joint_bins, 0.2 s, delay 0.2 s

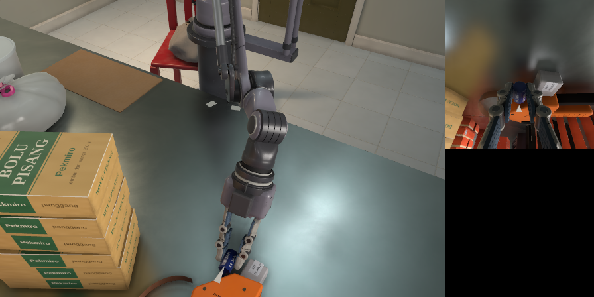R joints -40 56 137 -18 68 37, 535 364 42, 46 2 -89, -11 99 -3, 21. Camera 801 506 600, -61 -37 -70, -52 86 0

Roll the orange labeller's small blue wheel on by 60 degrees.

122 139 119 110 145 128 27
